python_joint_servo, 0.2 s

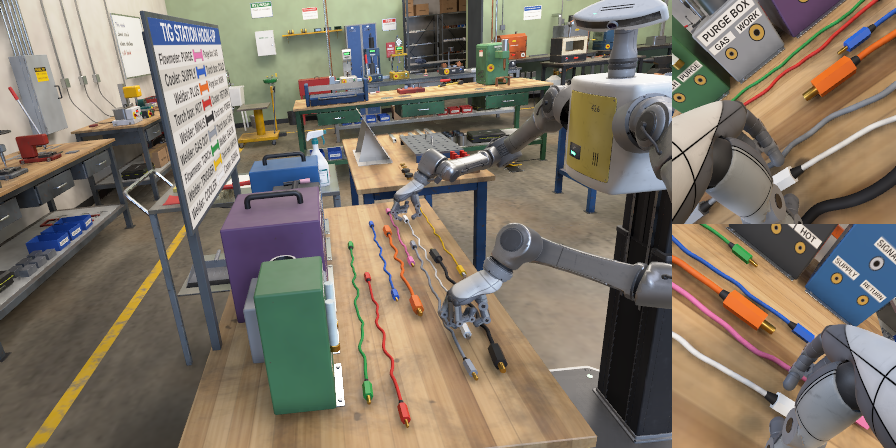R joints 7 57 -24 119 30 -64 43, 558 -392 12, 0 0 -100, 100 2 0, 18, tips 16 26 122, 18 75 124, 7 47 80, -11 44 71. L joints 12 55 -36 124 21 -71 56, 547 320 12, 0 0 -100, -100 -1 0, 19, tips 16 -26 123, 17 -75 124, 7 -47 81, -11 -43 72. Torso joints 798. Base. Camera 820 1248 650, 0 -93 -36, -100 3 -9
right.servo_j([0.122, 0.994, -0.421, 2.070, 0.527, -1.120, 0.742])
right.gripper.move(0.018)
right.move_thumb(0.016, 0.026, 0.122)
right.move_index(0.018, 0.075, 0.124)
right.move_middle(0.007, 0.047, 0.080)
right.move_ring(-0.011, 0.044, 0.071)
left.servo_j([0.214, 0.966, -0.621, 2.167, 0.366, -1.240, 0.980])
left.gripper.move(0.019)
left.move_thumb(0.016, -0.026, 0.123)
left.move_index(0.017, -0.075, 0.124)
left.move_middle(0.007, -0.047, 0.081)
left.move_ring(-0.011, -0.043, 0.072)
torso.move(0.798)
base.move(0.000, 0.000, 0.000)

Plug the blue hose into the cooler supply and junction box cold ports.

right.servo_j([0.138, 1.021, -0.403, 2.107, 0.564, -1.158, 0.753])
right.move_thumb(0.016, 0.027, 0.122)
right.move_index(0.018, 0.074, 0.124)
left.servo_j([0.236, 0.987, -0.601, 2.204, 0.406, -1.280, 0.984])
left.gripper.move(0.018)
left.move_thumb(0.015, -0.027, 0.123)
left.move_ring(-0.011, -0.044, 0.071)
